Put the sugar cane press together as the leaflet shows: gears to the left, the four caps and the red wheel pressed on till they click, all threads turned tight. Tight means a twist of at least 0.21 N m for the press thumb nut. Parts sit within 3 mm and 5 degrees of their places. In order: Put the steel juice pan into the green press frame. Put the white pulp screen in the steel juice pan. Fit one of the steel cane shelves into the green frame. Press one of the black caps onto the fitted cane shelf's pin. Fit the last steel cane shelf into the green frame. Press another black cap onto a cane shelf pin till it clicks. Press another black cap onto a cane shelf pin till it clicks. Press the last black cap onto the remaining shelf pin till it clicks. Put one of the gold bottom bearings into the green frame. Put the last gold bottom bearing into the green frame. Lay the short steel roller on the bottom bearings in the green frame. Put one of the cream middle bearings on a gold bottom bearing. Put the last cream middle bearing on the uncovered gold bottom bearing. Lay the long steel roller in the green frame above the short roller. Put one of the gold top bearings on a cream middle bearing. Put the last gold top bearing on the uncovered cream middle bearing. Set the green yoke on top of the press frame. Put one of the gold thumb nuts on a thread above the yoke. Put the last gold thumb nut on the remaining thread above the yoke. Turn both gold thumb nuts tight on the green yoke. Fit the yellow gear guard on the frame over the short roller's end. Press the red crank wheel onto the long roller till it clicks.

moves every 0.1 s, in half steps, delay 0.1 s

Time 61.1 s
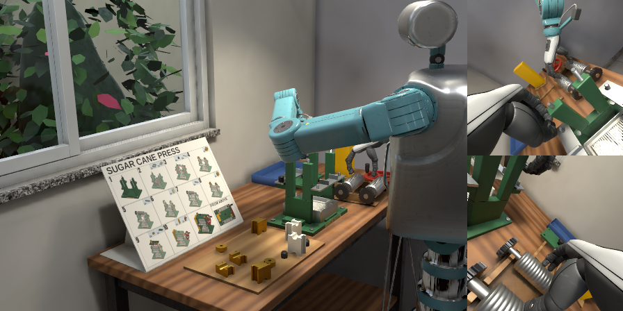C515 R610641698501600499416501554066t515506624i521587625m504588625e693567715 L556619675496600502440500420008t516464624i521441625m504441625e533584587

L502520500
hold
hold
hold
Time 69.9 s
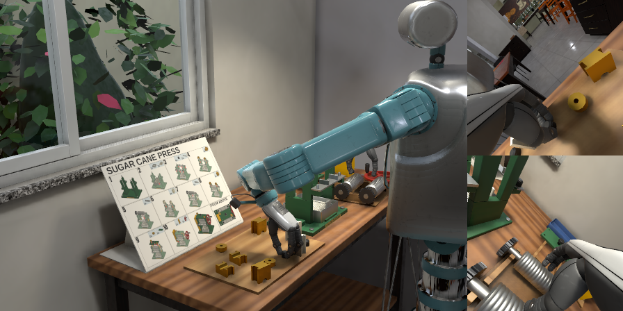C515 R610641698501600499416501554066t515506624i521587625m504588625e693567715 L528658575503600504420500560011t515466625i521440626m504440625e526586528

L500470500500496500500m500504498
L500440502500490500500i499509497
L497412506500480500500t502488496
L499396512500470500500t502487496e494456479
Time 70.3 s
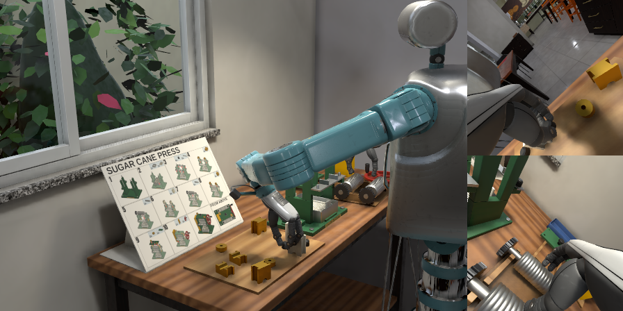C515 R610641698501600499416501554066t515506624i521587625m504588625e693567715 L528649575502600504417499556009t514465624i521440626m504440625e526583526

L506392523500464498500t502485495i499511496m500504498e493456487
L513398533500462498500m501505498
L524408544500462498500
L535420555498460498500
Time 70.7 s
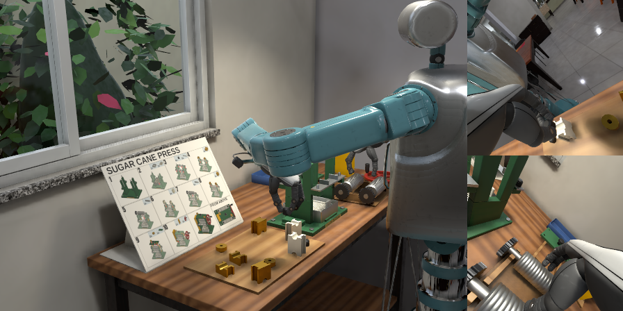C515 R610641698501600499416501554066t515506624i521587625m504588625e693567715 L530626581501600505405499532009t514464624i521441626m504440625e525575523

L544432566498460498500
L554444573500462500500
L561456578502462500500e489490537
L565468584502462498500e488490543
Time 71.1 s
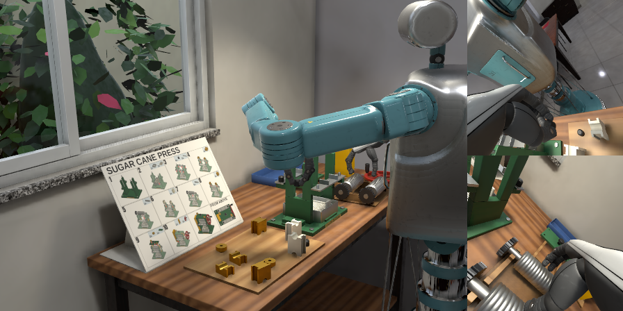C515 R610641698501600499416501554066t515506624i521587625m504588625e693567715 L540612595499600505400499504009t514464624i521441626m505440625e522572528

L568476587500462498500
L570482589500462498500
L570488591502464500500
L568494593502466500500
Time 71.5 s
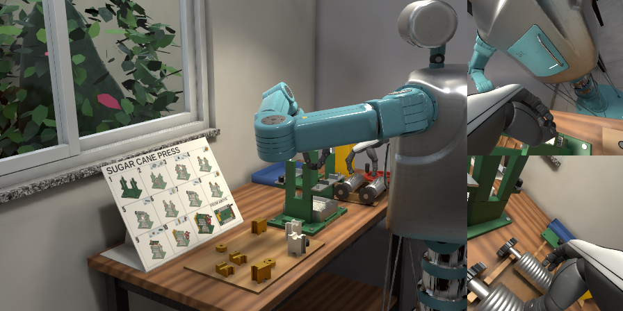C515 R610641698501600499416501554066t515506624i521587625m504588625e693567715 L555607614498600504403499476009t514464624i521441625m505440625e520571539

L566500592502464500500e499496578
L566504594502464500500e503492581
L564508594504464500500e508494583
L559512596504462498500e514496584
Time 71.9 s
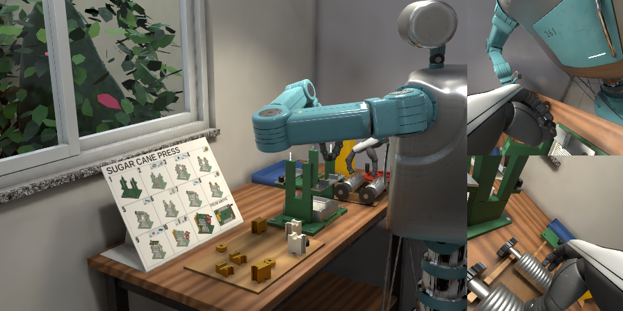C515 R610641698501600499416501554066t515506624i521587625m504588625e693567715 L571607636497600503414499448009t514464624i521441625m505440625e520569561

L550522591502460498500
L543530580502460500500
L528544563502464502500
L516552544502468500500
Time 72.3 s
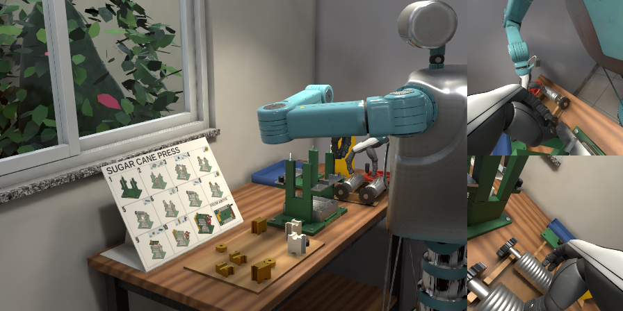C515 R610641698501600499416501554066t515506624i521587625m504588625e693567715 L581613653496600502432499426009t514464624i521441625m505440625e525570576

L506552523502478500500t503485495
L501542508502490500500
L500526500
hold
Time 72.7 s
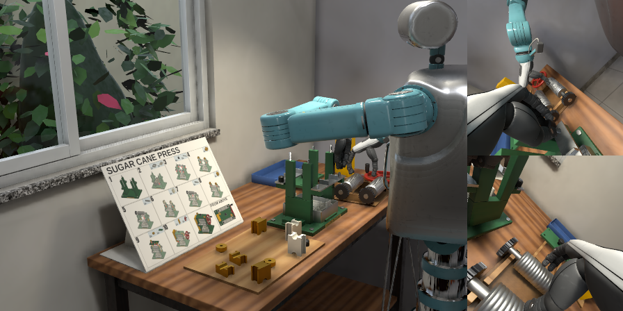C515 R610641698501600499416501554066t515506624i521587625m504588625e693567715 L582622656496600503440500420009t515464624i521441625m505440625e526575578

L500502500502500502500
hold
hold
L498502498
L498506498
